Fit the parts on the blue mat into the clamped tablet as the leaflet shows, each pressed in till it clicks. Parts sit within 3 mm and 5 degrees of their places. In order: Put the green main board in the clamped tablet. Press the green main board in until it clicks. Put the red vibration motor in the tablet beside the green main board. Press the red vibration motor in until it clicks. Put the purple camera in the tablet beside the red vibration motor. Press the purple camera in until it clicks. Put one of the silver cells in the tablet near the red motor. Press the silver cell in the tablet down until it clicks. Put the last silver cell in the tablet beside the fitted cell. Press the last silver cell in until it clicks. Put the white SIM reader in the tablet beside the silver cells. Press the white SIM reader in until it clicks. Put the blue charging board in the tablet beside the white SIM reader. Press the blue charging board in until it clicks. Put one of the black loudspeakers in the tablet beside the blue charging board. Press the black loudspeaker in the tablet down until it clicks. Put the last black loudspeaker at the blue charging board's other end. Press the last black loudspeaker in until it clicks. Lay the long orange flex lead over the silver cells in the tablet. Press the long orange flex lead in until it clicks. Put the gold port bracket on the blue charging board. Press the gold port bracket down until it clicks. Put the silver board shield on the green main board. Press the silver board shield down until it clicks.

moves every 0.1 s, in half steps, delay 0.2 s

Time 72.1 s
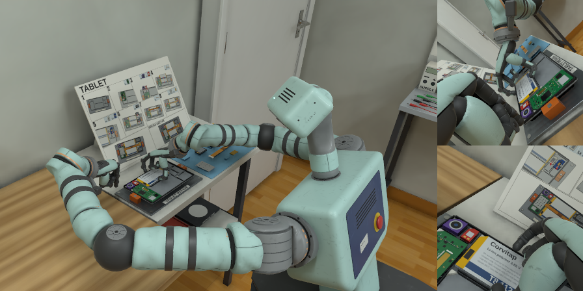C531 R466697529478594472419499559032t513509591i513571594m506538553e557673564 L444684497517595528452532419000t518463567i515460605m505463562e465654408

R539474569m500500505 L541502555
R545480582500498500500t500501500m500500505 L552504574
R548486587 L560506582
R548490587m500500503 L561510585
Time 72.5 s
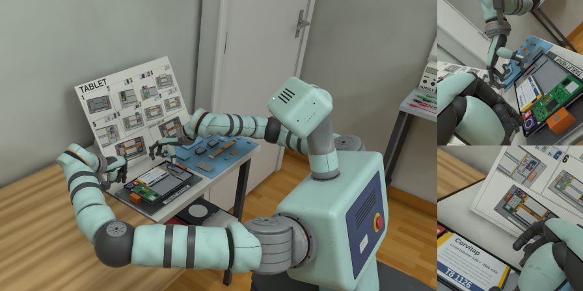C531 R472691541478594472419499559035t513506593i513571594m506537559e564670571 L449685505517595528452532419000t518463567i515460605m505463562e464655411

R548492587 L560516582
R548494587501500498500 L548524566
R548496587 L534528545
R546496586 L518526523
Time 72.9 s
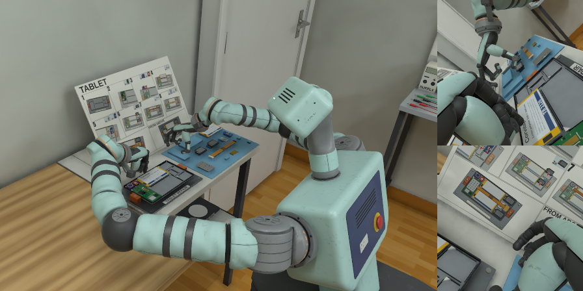C531 R482690560478594472419499558034t513507593i513571594m506537562e578669580 L462688524517595527452532419000t518463567i515460605m505463562e465658424

R546498586 L507522504
R546500586 L503518497
R546502586 L501516496
R546504584501498498500 L501514498
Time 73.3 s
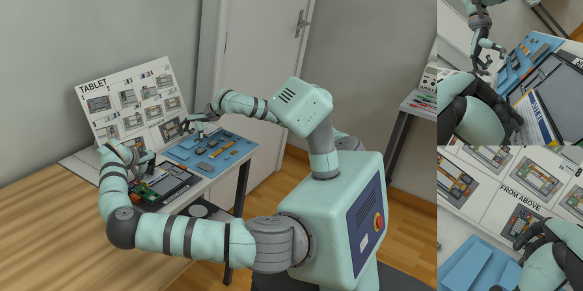C531 R492690580479594472419499558034t513507593i513571594m506537562e591667584 L465695528517595528452532419000t518463567i515460605m505463562e465661429

R546506586 L501520498
R542510585 L500522500
R537514579 L500526500
R533516567 L500528500
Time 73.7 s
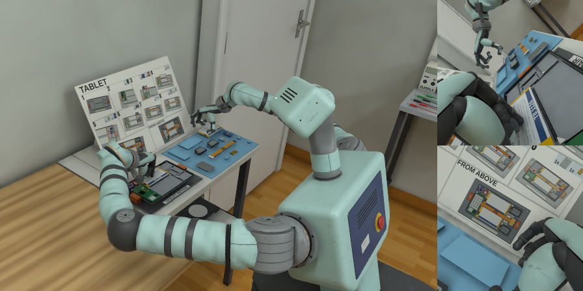C531 R502691600480594472418499558034t513507593i513571594m506537562e601667586 L465695528517594529452533419000t518463567i515460605m505463562e466662429

R526516555 L500524500i500499500
R519516540 L502510501
R511516525 L500490500
R505506510 L496470492i499498501
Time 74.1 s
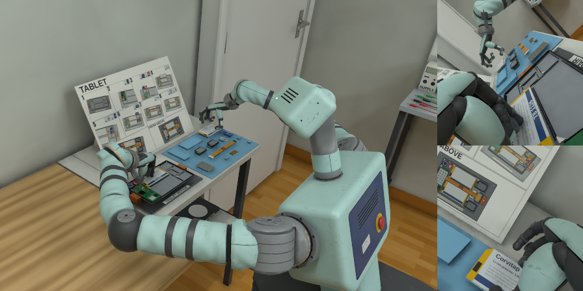C531 R509695613480594472418500558034t513507593i513571594m506537562e604668586 L465696528517594529452533419000t518463567i515460604m505463562e466663429

L494456486i499498501
R504490495 L498466487i500498501
L502484492i500499500
hold
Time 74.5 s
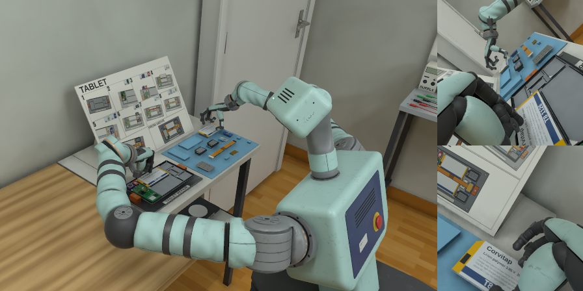C531 R510697616480594472418500558034t513507593i513571594m506537562e606669586 L463690527517595528452532419000t518463567i514460605m505463562e465660428

hold
hold
Li500499501
R502496494 L501496496
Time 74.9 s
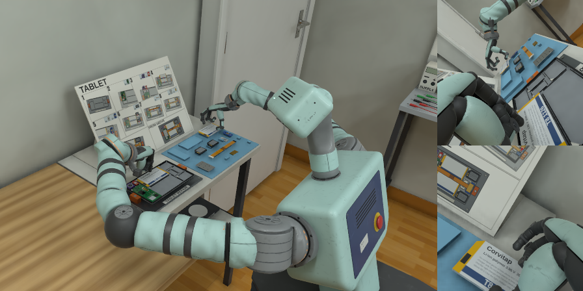C531 R510697616480594472418500558034t513507593i513571594m506537562e605669586 L464690527517595528452532419000t518463567i515461604m505463562e465659428

R500496494 L499498496
L499498496
hold
hold
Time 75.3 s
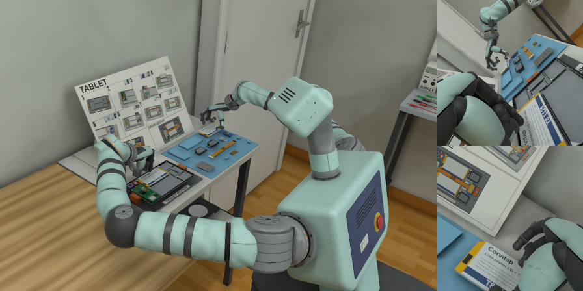C531 R510697616480594472418500558034t513507593i513571594m506537562e606668586 L463690527517595528452532419000t518463567i515460604m505463562e465659427

R501508498
R503518499499500497500
R503518499
R501510498
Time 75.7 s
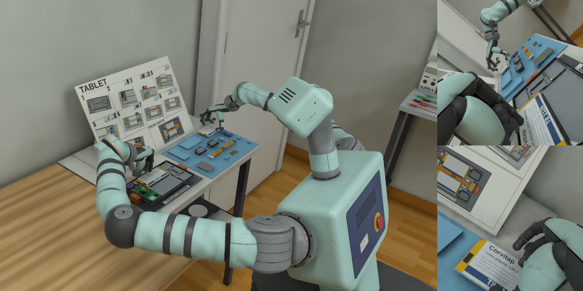C531 R510699616480594472418500558034t513507593i513571594m506537562e605669586 L463689526517595528452532419000t518463567i515460604m505463562e465659427

R501504496
hold
hold
hold
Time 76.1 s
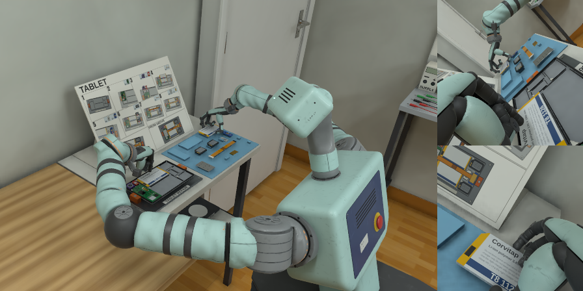C531 R510701616481594471418501558034t513507593i513571594m506537562e605670586 L463689527517595528452532419000t518463567i515460604m505463562e465659427

Rt500505498
hold
Rt500501499
R501496498t500501500i500496499m500500499
Rt500503500i501493499m500500497
hold
Ri501496500m500500497
Rm500500497
Ri500497499
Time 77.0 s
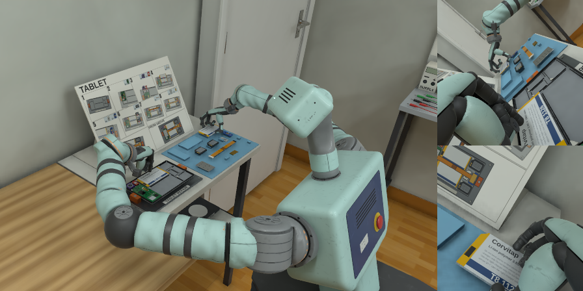C531 R510701616481594471418501558031t513509592i513569593m506537560e605670586 L463690527517595528452532419000t518463567i515460604m505463562e465659427

Rm500500497
hold
R501492496 L497494478
R501480492 L491490444
R494470479 L485484415
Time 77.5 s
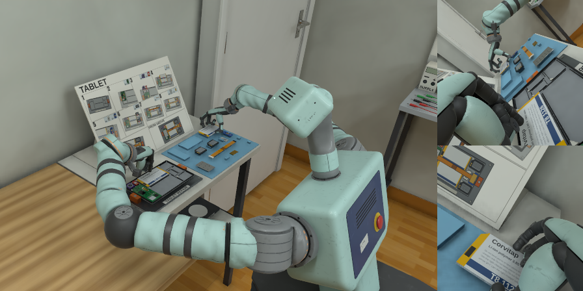C531 R510701616481594471418501558031t513510592i513570593m506537556e605670586 L463690526517595528452532419000t518463567i515460604m505463562e465659427

R488470460t500504499i500497499m500500499 L480482399
R483474442i500496499 L479482395
R477480427m500501498 L479482396
R473482415t500505499i501494498 L481484410
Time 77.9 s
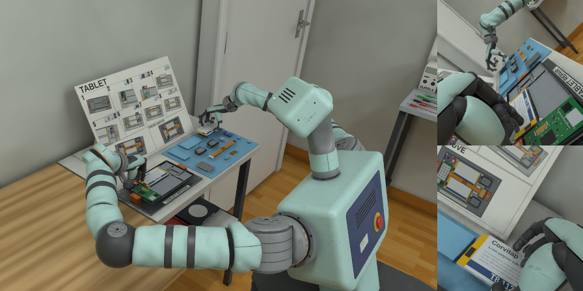C531 R508696610481594472418501558030t513510592i513569593m506537555e605668586 L459687508516595528452532419000t518463567i515460604m505463562e464657412

R469484406 L485488428
R466488403m500500499 L492492453
R466490403 L499494479
R469492402
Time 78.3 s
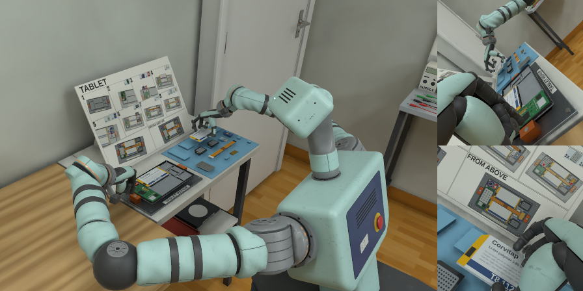C531 R501693591481594472418501558030t513510591i513569592m506538553e603667586 L455684490516595528452532419000t518463567i515460604m505463562e467654396

R469492402
R467492401
R467494401
R469496402
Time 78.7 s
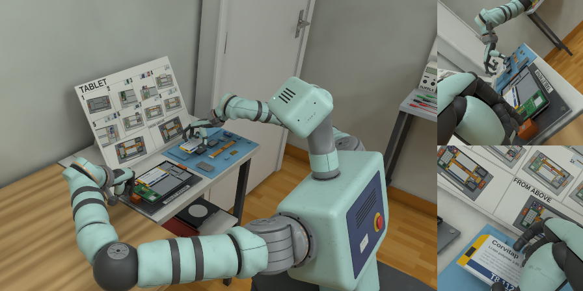C531 R494692569481594472418501558030t513510591i513569592m506538553e594668585 L455684488517595528452532419000t518463567i515460604m505463562e468653394

R469498402
R469500402
R470502404
R472502411
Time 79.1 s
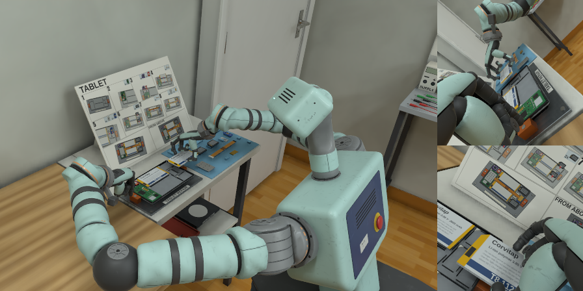C531 R486692547481594472418501558030t513510591i513569592m506538553e580669581 L455684488517595528452532419000t518463567i515460604m505463562e468653394

R475504422
R479504434
R484506444
R490508459
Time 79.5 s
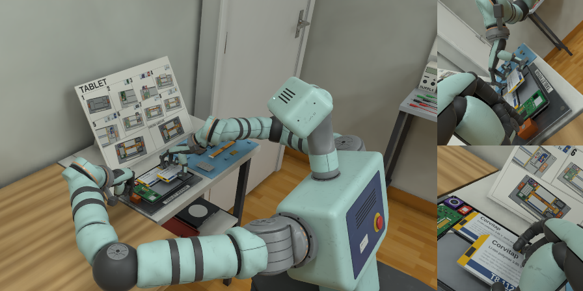C531 R480694528481594472418501558030t513510591i513569592m506538553e566669573 L455684488517595528452532419000t518463567i515460604m505463562e468653394

R494508473
R499506485
R502502494
hold
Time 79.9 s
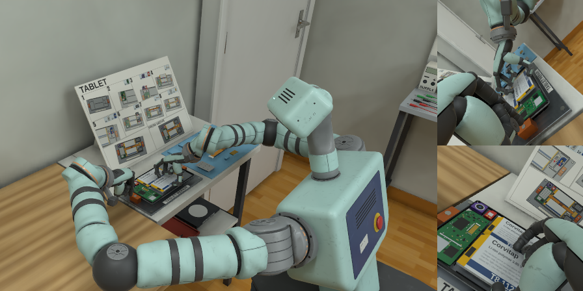C531 R477696520481594472418501558030t513510591i513569592m506538553e560671568 L455684488517595528452532419000t518463567i515460604m505463562e468653394

hold
hold
R502496501
hold
L503496503
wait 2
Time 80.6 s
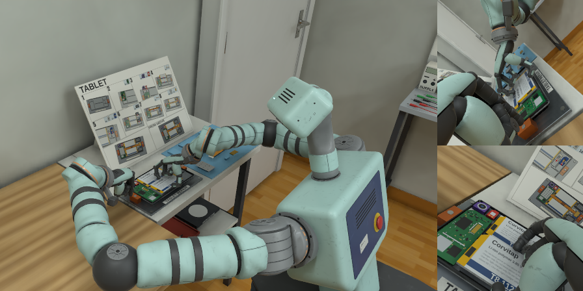C531 R477697520481594472418501558030t513510591i513569592m506538553e559671567 L455684488517595528452532419000t518463567i515460604m505463562e468653394

hold
R504500501499500502500
R506502502499500504500
R506502502
R504502501499500502500
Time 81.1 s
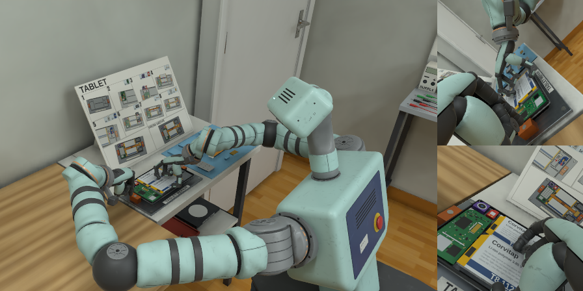C531 R477697520480594471418500558030t513510591i513569592m506538553e560672568 L455684489517595528452532419000t518463567i515460604m505463562e468653394

hold
hold
Rt499504499i500496499
Rt500501500i500499500
R502494501t500499500i500500501
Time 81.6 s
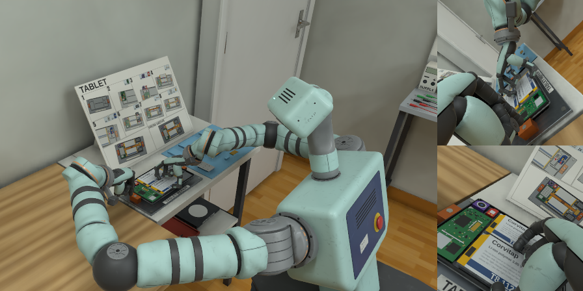C531 R477698520479593471418500558030t513510591i513569592m506538553e561673568 L455684489517595528452532419000t518463567i515460604m505463562e468653394

R503490503t500498500i500501502 L505498504
R509476511t500497500i500502503 L520498528
R519466527t500497502i500501501m500499503 L541500555e490504539
R533466553t499498501i500500499m500500505 L554504574
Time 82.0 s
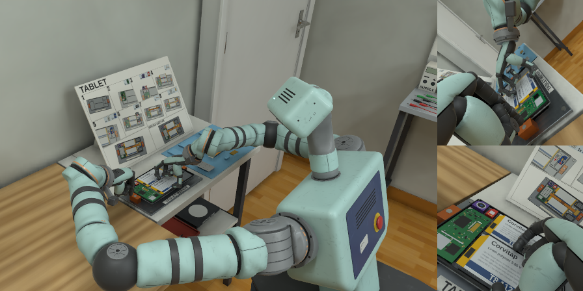C531 R477697520479593471418500558031t513510591i513569593m506538553e561672568 L455684489517595528452532419000t518463567i515460604m505463562e467653394

R545472576m500500505 L560506582
R551478590m500500505 L561510585
R554482593501500498500t500501500i500501500m500500504 L560514582
R554486593m500499504 L550522567
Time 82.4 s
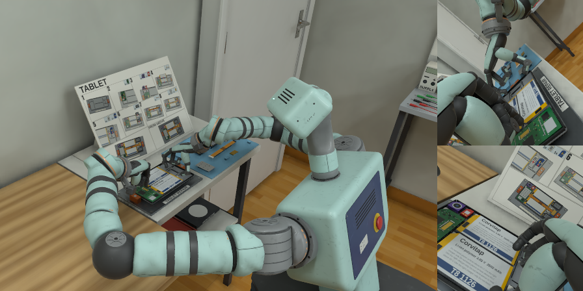C531 R483691531479593471418500558034t513507592i513570593m506537557e569669575 L465686504517595527452532419000t518463567i515460604m505463562e465655405

R554490593 L535528547
R555492591 L520528523
R554492593503500499500 L507524504
R552494593 L501518498
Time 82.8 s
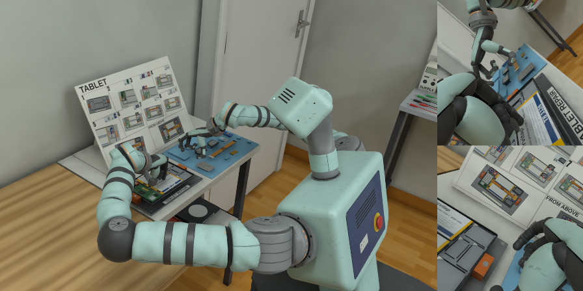C531 R495689552480594471418500558033t513508592i513571593m506536562e588666584 L476691519517595527452532419000t518463567i515460604m505463562e464658417

R552498593 L501516498
R554500593 L501514498i500501500
R552502593501502498500 L501520498
R550506592 L501526498
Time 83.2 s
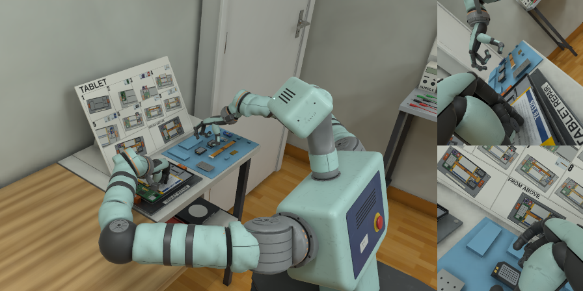C531 R507688573480594472418500557033t513508592i513571593m506536562e607663587 L476695520517595528452533419000t518463567i515460604m505463562e464660418

R547510589503500499500 L500528500i499499500
R540512578
R534514564501500498500 L502524501i499498501
R523516545 L500508500i499498501
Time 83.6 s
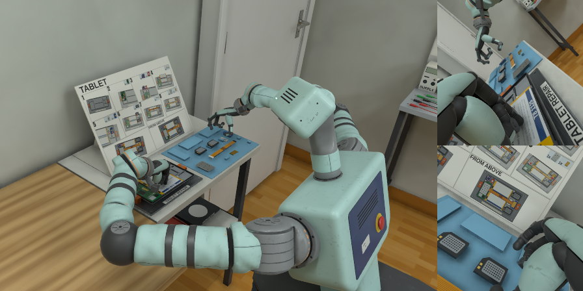C531 R518689594480594472418500558033t513508592i513571593m506536562e619660587 L476696520517594529452533419000t518463567i515460604m505463562e464661418

R512516527 L500490500
R506508513 L496472494
L496456486i500499500
L498464487i500501500
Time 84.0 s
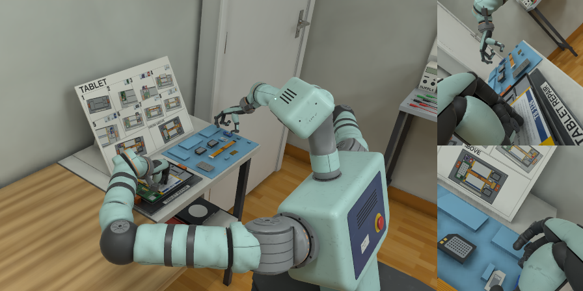C531 R523694605481594472418501558033t513508592i513571593m506536562e623661586 L476695520517595528452532419000t518463567i514460605m505463562e464661418

R504494495
hold
L501500498
hold
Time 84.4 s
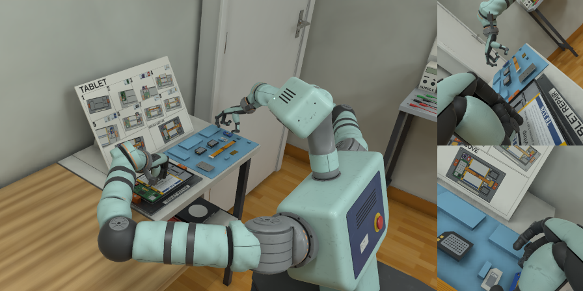C531 R524694605481594473418500558033t513508592i513571593m506536562e624660586 L475689518516595528452532419000t518463567i514459605m505463562e464657416

hold
L501496496
hold
L501498496
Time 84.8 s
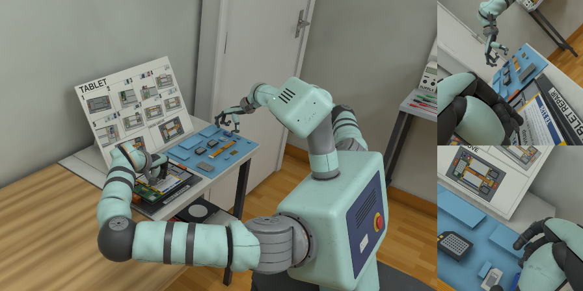C531 R524694605481594473418500558033t513508592i513571593m506536562e623660586 L475690518517595528452532419000t518463567i514460605m505463562e464657416

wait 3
Rt500499503i499502504
Rt502494508i499508509
Rt503488511i500514510
Rt500484508i501512507
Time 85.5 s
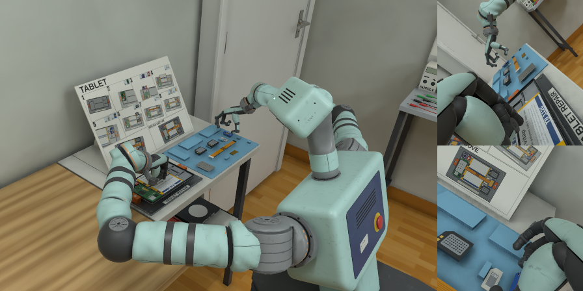C531 R524694605481594473418500558037t513506596i512575598m506536562e623660586 L475690518517595528452532419000t518463567i514460605m505463562e464657416

Rt499488503i501508502
Rt498494500
Rt499498499
Ri500501500
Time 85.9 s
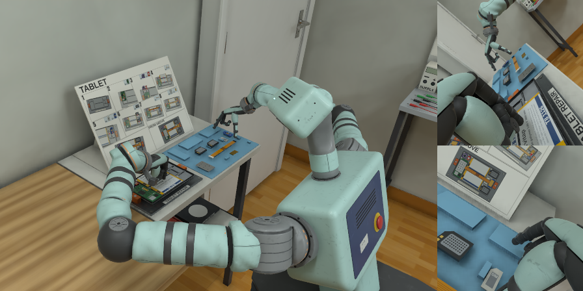C531 R524694605481594473418500558058t514491604i513588604m506536562e623660586 L475690518517595528452532419000t518463567i514460605m505463562e464657416

Rt500503501i500498501
Rt500509501i500492501
Rt500513501i500488501
R501498496t500512500i500488500
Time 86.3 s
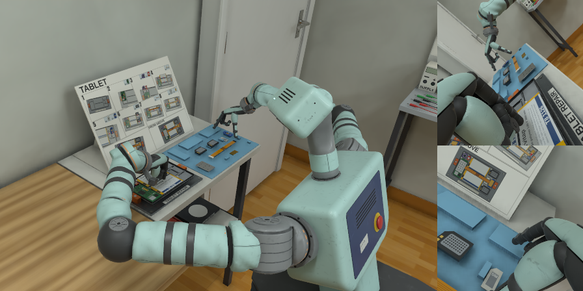C531 R524694605481594473418500558058t513491604i513587604m506536562e623660586 L475690518517595528452532419000t518463567i514460605m505463562e464657416

Rt500511500i500488500
R501498498t500512500i500488500
R501498498t500512500i500487500
Rt500510500i500488500
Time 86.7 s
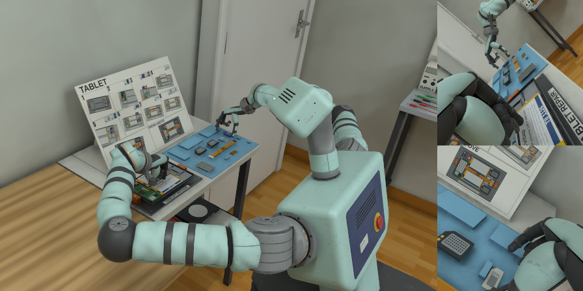C531 R524694605481594473418500558035t513506605i513571605m506536562e623660586 L475690518517595528452532419000t518463567i514460605m505463562e464657416

R501498496503500499500t500509500i500495500
Rt500504500i500496500
R501498498t500502499i500495499
Rt500501500i500498500
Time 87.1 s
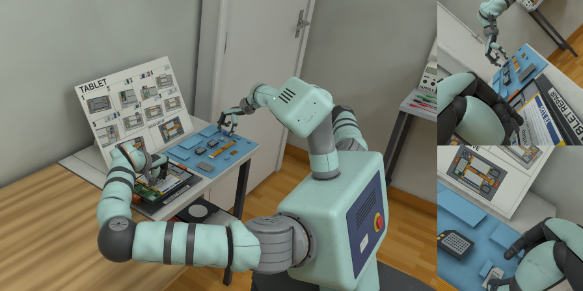C531 R524694605482595473418500558017t513518605i513560605m506536562e623660586 L475690518517595528452532419000t518463567i514460605m505463562e464657416

Rt500502500i500498500
R501498496500502500500t500506499i500496499m500500498
Rt500501500i500499500m499500500
Ri500501500
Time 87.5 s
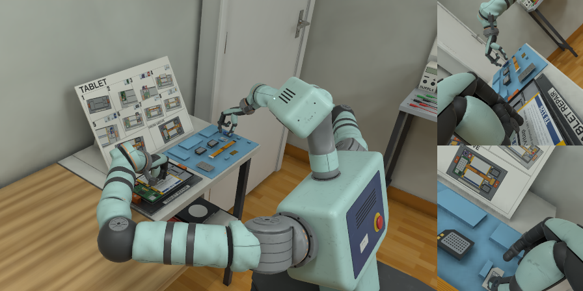C531 R524695605482595473419500558013t513520605i513557605m506536562e623661586 L475690518517595528452532419000t518463567i514460605m505463562e464657416

Rt500499501m500500501
R501498498
hold
hold
R503498499
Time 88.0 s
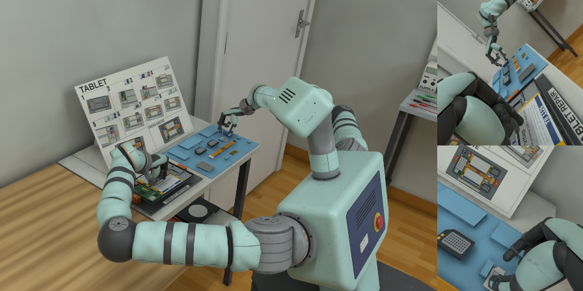C531 R524695605481595474419500559012t513521605i513557605m505536562e623661586 L475690518517595528452532419000t518463567i514460605m505463562e464657416

hold
R501500498
R501508496
R501518496
R501518498
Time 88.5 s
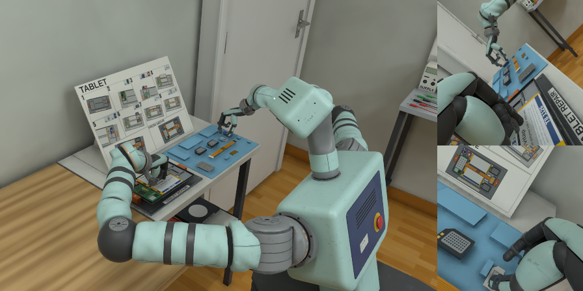C531 R524696605481595474419500559012t513522605i513557605m505536562e623661586 L475690518517595528452532419000t518463567i514460605m505463562e464657416

R501512498
R503506499
hold
hold
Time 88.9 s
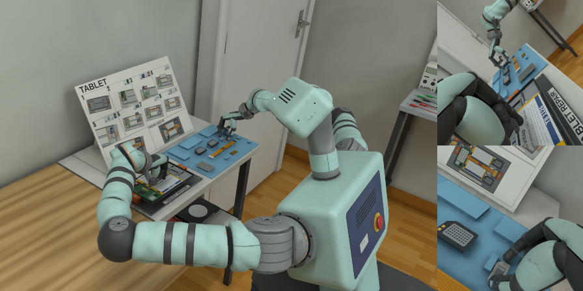C531 R524700605481595474419500559012t513522605i513557605m505536562e623663586 L475690518517595528452532419000t518463567i514460605m505463562e464657416

Rt499499499
Rt499504499i500499500
Rt499506500i500496501
Rt500504500i500496500
Rt499504500i500495500
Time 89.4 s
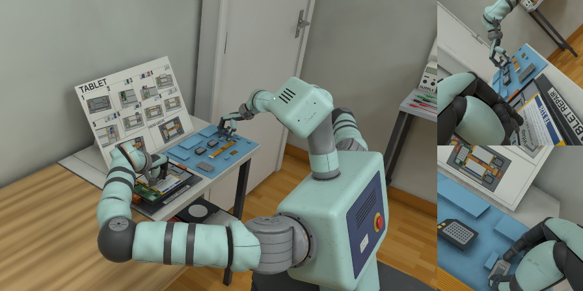C531 R524700605481595474419501559011t513522604i513557605m505536562e623663586 L475690518517595528452532419000t518463567i514460605m505463562e464657416

Rt499501500i500493500
Rt500502499i500498499
R501500498t500506498i501495498m500500499
Rt501510497i502492497m500500497
